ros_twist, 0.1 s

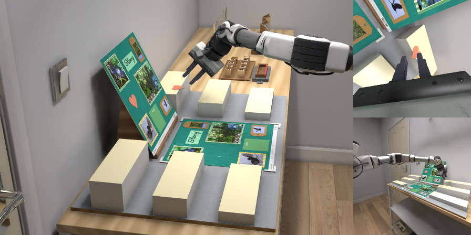R 916 -330 145, 60 -27 -75, 68 -31 66, 24. Base. Camera 870 1349 746, 5 -91 -41, -100 -4 -3

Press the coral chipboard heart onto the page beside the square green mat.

twist: {linear: {x: 0.006, y: -0.082, z: -0.006}, angular: {x: -0.09, y: -0.35, z: 0.58}}
gripper: {position: 0.024}
cmd_vel: {linear: {x: 0.000, y: 0.000}, angular: {z: 0.00}}
